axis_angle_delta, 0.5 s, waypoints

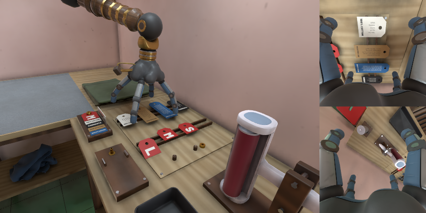R 645 -424 317, 0 0 -100, 0 100 0, 195, tips 0 -110 179, 109 0 179, 0 109 179, -109 0 179. L 561 174 47, -9 0 -100, -76 65 7, 195, tips 0 123 170, 123 0 171, 0 -123 171, -123 0 171. Camera 304 -397 365, 44 77 -45, 87 -48 3

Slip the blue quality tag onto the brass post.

right position: 0.0 0.0 0.0; rotation: -0.69 -0.72 -0.03 0.1
left position: 0.0 -0.1 -0.5; rotation: 0.56 -0.83 0.03 0.1; thumb: 0.0 0.0 0.0; index: 0.1 0.0 0.0; middle: 0.0 0.0 0.0; ring: -0.1 0.0 0.1
